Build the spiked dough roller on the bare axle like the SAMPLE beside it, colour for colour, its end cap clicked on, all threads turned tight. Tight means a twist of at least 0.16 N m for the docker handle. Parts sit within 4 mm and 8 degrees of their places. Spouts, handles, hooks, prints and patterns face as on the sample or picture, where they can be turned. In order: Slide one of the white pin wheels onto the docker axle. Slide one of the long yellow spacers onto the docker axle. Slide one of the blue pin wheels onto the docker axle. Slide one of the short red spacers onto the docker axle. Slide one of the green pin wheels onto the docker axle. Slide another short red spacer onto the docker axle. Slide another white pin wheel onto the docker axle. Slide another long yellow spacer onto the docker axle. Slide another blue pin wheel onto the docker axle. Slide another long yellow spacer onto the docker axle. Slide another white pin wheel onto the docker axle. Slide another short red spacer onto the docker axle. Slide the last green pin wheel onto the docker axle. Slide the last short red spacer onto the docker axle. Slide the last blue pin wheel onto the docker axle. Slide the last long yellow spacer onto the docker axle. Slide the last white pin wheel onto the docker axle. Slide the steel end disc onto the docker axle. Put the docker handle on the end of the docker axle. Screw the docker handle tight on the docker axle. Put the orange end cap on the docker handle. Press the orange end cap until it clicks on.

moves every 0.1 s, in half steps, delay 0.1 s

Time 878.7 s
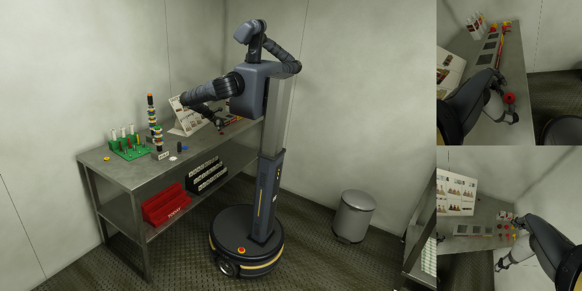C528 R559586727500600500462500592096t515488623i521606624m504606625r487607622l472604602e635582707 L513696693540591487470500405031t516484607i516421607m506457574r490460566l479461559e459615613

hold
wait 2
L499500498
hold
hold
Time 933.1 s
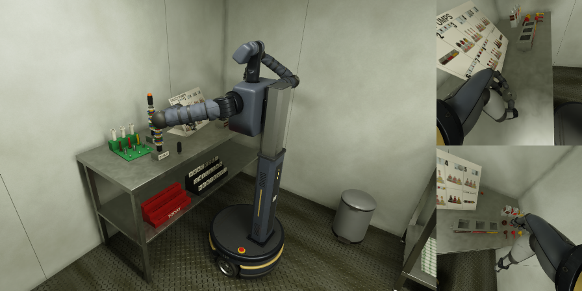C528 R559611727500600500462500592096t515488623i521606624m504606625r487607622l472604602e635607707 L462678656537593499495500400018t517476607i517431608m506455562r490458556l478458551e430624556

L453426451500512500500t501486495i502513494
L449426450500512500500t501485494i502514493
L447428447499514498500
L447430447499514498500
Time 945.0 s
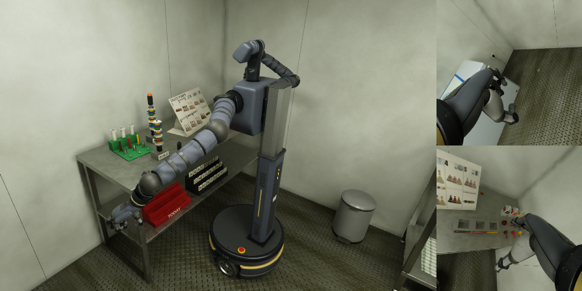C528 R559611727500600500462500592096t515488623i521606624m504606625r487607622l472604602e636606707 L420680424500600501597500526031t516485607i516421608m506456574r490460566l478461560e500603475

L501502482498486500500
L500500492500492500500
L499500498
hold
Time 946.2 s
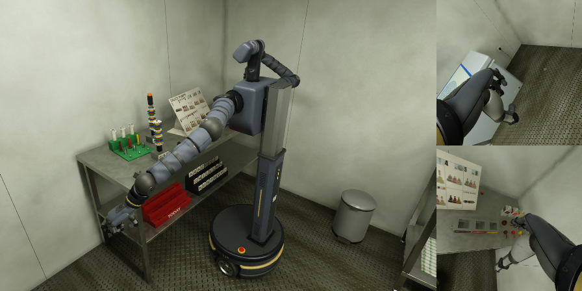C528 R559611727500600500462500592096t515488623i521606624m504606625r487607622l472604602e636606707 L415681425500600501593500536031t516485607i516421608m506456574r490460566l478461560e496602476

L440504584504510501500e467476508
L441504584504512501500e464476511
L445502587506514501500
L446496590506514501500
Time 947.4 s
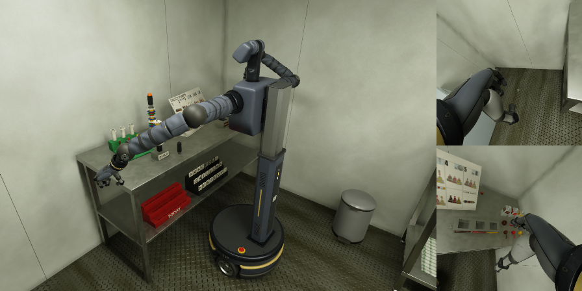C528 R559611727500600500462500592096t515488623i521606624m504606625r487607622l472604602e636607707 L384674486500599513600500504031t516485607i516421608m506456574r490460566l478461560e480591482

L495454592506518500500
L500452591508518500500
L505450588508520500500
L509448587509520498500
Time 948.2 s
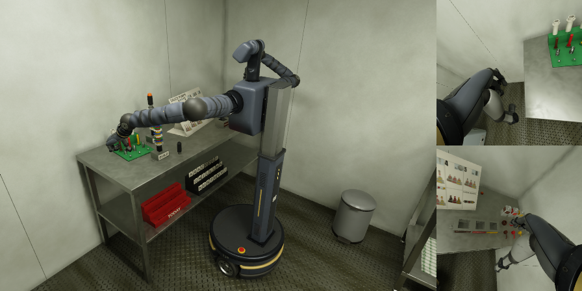C528 R559611727500600500462500592096t515488623i521606624m504606625r487607622l472604602e636606707 L387651526506597522597499476031t516485607i516421608m506456574r490460566l478461560e480584483

L529442580509518498500
L530442578507518498500
L532442576507518498500
L536444577507518498500
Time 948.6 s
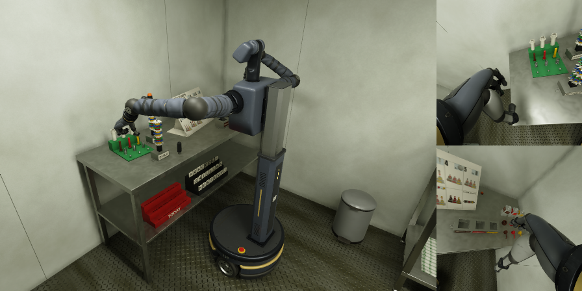C528 R559611727500600500462500592096t515488623i521606624m504606625r487607622l472604602e636606707 L394638544511596526593500462031t516485607i516421608m506456574r490460566l478461560e481583483

L538444578505516497500
L540444576505514497500
L542446577505514497500
L544448577505514497500
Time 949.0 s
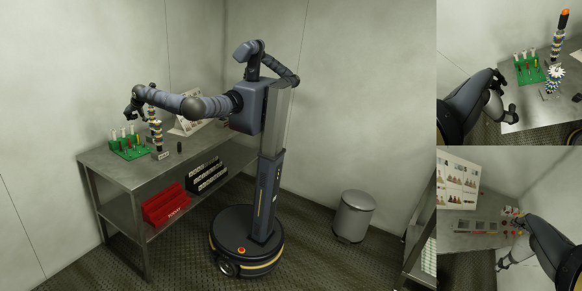C528 R559611727500600500462500592096t515488623i521606624m504606625r487607622l472604602e636606707 L403626561516595528588500452031t516485607i516421608m506456574r490460566l478461560e479584484

L546450578505514497500
L549454576505512497500
L550462579505512497500
L552470579505510497500
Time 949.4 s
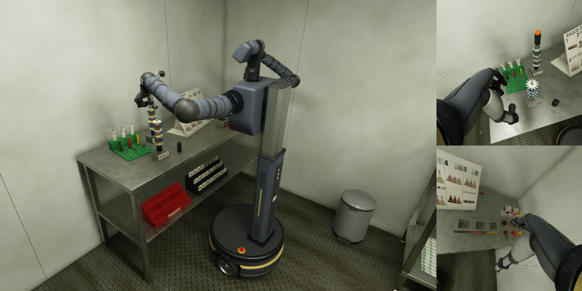C528 R559611727500600500462500592096t515488623i521606624m504606625r487607622l472604602e636606707 L414615578520594529582500443031t516485607i516421608m506456574r490460566l478461560e472587487

L543482567503508497500
L531492547502506499500
L516498525
hold
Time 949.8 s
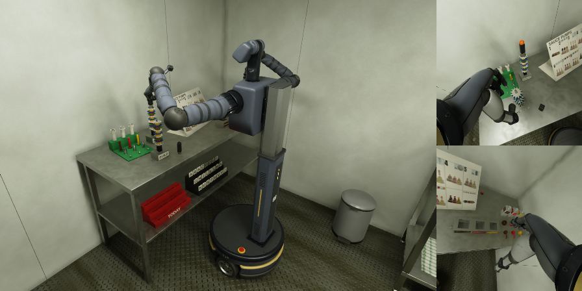C528 R559611727500600500462500592096t515488623i521606624m504606625r487607622l472604602e636606707 L423612591523593529579500439031t516485607i516421608m506456574r490460566l478461560e460598493

hold
hold
hold
B500500497
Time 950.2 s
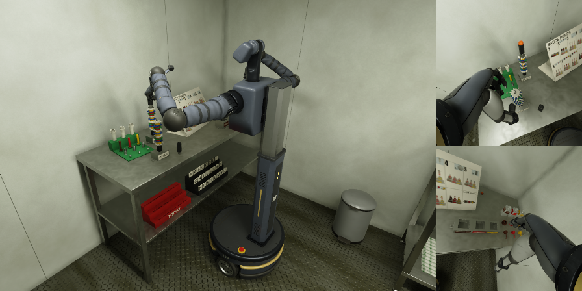C528 R559611727500600500462500592096t515488623i521606624m504606625r487607622l472604602e636606707 L423611592523593530579500439031t516485607i516421608m506456574r490460566l478461560e459599493

B500500491
L500498500 B500500483
B500500477
R502500500 B500500471
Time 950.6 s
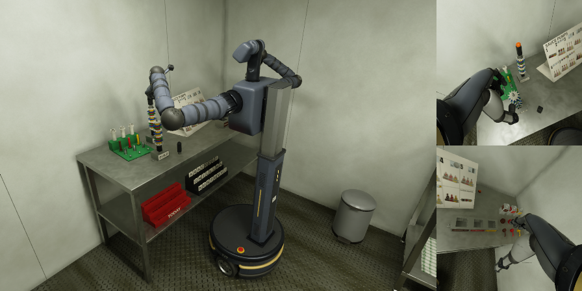C528 R563611727500600500465500594096t515488623i521606624m504606625r487607622l472604602e639606705 L423611596524593529577500436031t516485607i516421608m506456574r490460566l478461560e456600496

R502500500 L500500502 B500500465
B500500459
B500500454
R502500500 L502500500 B500500449
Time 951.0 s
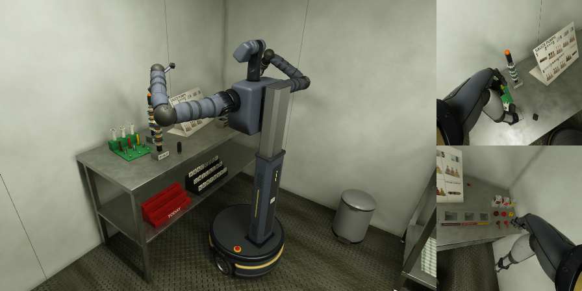C528 R579611725500600500476500597096t515488623i521606624m504606625r487607622l472604602e650606696 L424611612527593526569500428031t516485607i516421608m506456574r490460566l478461560e446600508

B500500444
B500500439
B500500435
L500500502 B500500431
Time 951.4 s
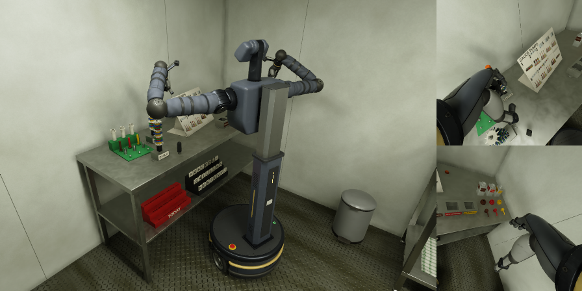C528 R603611719500600500494500600096t515488623i521606624m504606625r487607622l472604602e667607678 L430611636531593521555500416031t516485607i516421608m506456574r490460566l478461560e433600528

B500500428
B500500425
R502500499 B500500422
B500500420
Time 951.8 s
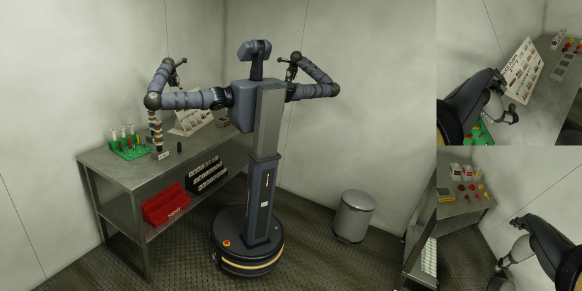C528 R631611706500600500517500599096t515488623i521606624m504606625r487607622l472604602e683607652 L444611664535593513535500406031t516485607i516421608m506456574r490460566l478461560e422601558

B500500419
B500500418
B500500417
B500500416
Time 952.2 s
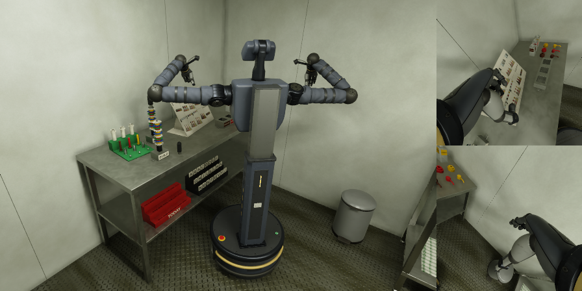C528 R657611684500600500541500591096t515488623i521606624m504606625r487607622l472604602e695607619 L466611690537593504510500401031t516485607i516421608m506456574r490460566l478461560e418601593

B500500417
L502500499 B500500418
B500500420
B500500422
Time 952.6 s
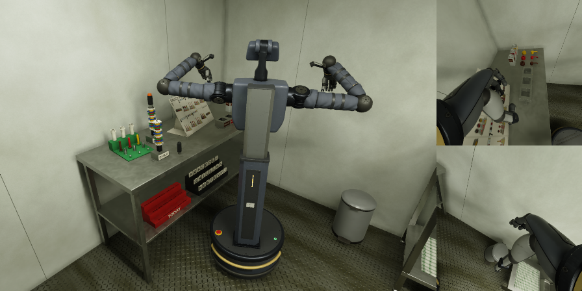C528 R678611656500600500563500578096t515488623i521606624m504606625r487607622l472604602e697607583 L494612711537593494484500401031t516485607i516421608m506456574r490460566l478461560e423601629

B500500425
B500500428
B500500432
L498498500 B500500435
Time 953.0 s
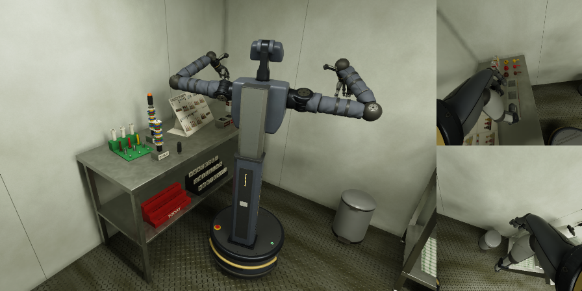C528 R689611627500600500579500562096t515488623i521606624m504606625r487607622l472604602e691607551 L523612722535593486462500407031t516485607i516421608m506456574r490460566l478461560e436601659

B500500439
B500500444
R500500502 B500500450
B500500455
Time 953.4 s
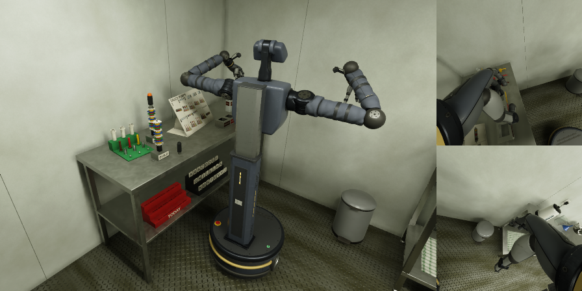C528 R694611603500600500589500546096t515488623i521606624m504606625r487607622l472604602e681607527 L547611726532593480446500416031t516485607i516421608m506456574r490460566l478461560e451601681

B500500460
B500500466
L498500500 B500500472
B500500478
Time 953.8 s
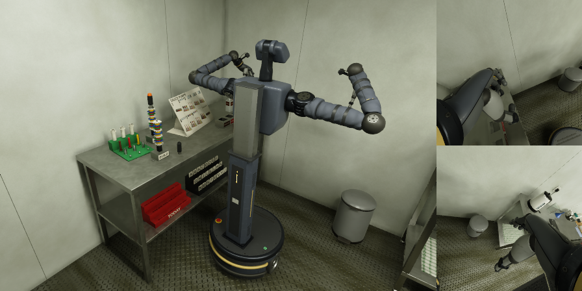C528 R694611587500600500594500535096t515488623i521606624m504606625r487607622l472604602e672607512 L563611727529593476436500423031t516485607i516421608m506456574r490460566l478461560e463601694

R500500502 B500500485
R499500504 L498500501 B500500491
hold
B497500500
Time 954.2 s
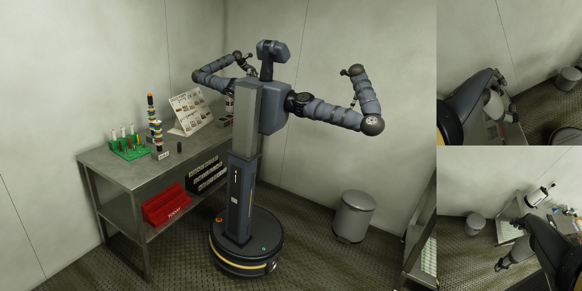C528 R694611582500600500595500531096t515488623i521606624m504606625r487607622l472604602e668606506 L569611727528593475433500425031t516485607i516421608m506456574r490460566l478461560e468600698

B492500501
B487500501
L497498495 B482500500
B477500500
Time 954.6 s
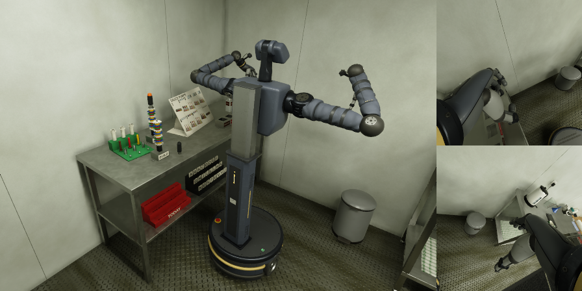C528 R691611579500600500595500532096t515488623i521606624m504606625r487607622l472604602e666606504 L566611724528593475433500425031t516485607i516421608m506456574r490460566l478461560e466600696

R499498498 B473500500
B469500501
B465500501
B460500500
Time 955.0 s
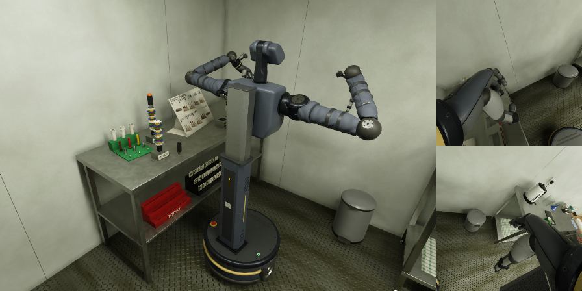C528 R683611570500600500595500532096t515488623i521606624m504606625r487607622l472604602e659606495 L557612714528593475433500425031t516485607i516421608m506456574r490460566l478461560e458600687

B456500500
B452500500
B449500501
B446500501
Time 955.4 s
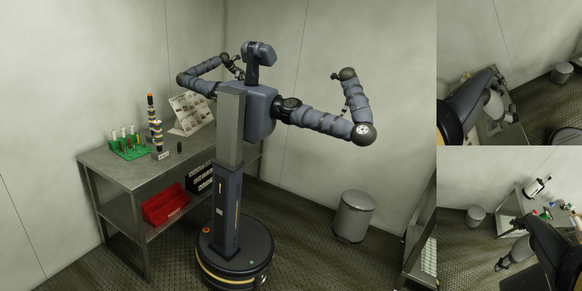C528 R669611554500600500595500532096t515488623i521606624m504606625r487607622l472604602e646606481 L544611699528593475433500425031t516485607i516421608m506456574r490460566l478461560e445600672

B442500500
B439500500
B437500501
B435500501
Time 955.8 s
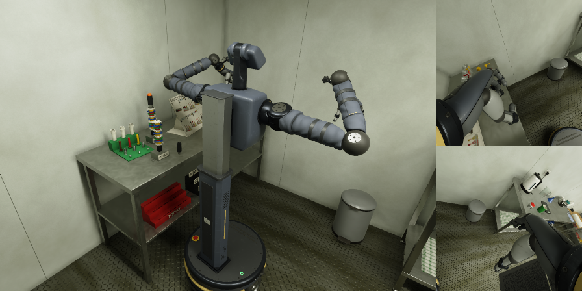C528 R652611535500600500595500532096t515488623i521606624m504606625r487607622l472604602e629606462 L526611679528593475434500425031t516485607i516421608m506456574r490460566l478461560e428600653

B432500500
B431500500
B429500501
B428500501
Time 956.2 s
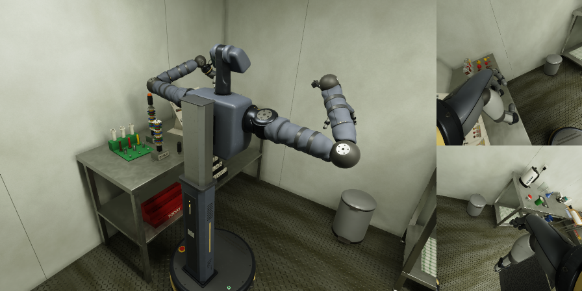C528 R632611512500600500595500532096t515488623i521606624m504606625r487607622l472604602e609606440 L506611657528593475434500425031t516485607i516421608m506456574r490460566l478461560e408600631

B428500501
B427500501
B427500500
B427500500
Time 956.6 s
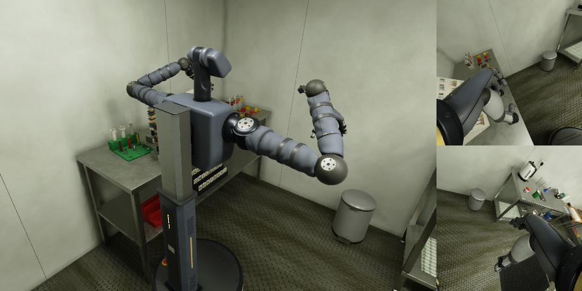C528 R610611488500600500595500532096t515488623i521606624m504606625r487607622l472604602e588606416 L484611632528593475434500425031t516485607i516421608m506456574r490460566l478461560e386600606

B428500501
B428500501
B429500501
B431500500
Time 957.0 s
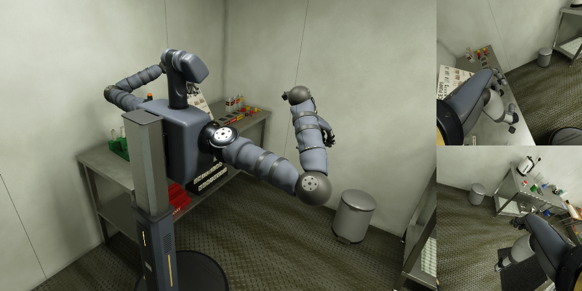C528 R589611464500600500595500532096t515488623i521606624m504606625r487607622l472604602e567606391 L462611608528593475434500425031t516485607i516421608m506456574r490460566l478461560e365600582

B433500500
B435500500
B437500501
B440500501
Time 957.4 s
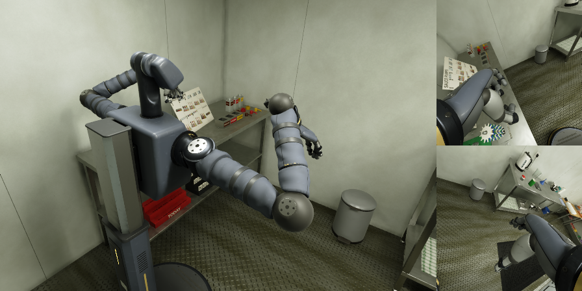C528 R569611442500600500595500532096t515488623i521606624m504606625r487607622l472604602e547606369 L443611585528593475434500425031t516485607i516421608m506456574r490460566l478461560e345600559

B443500501
B446500500
B450500500
B453500500
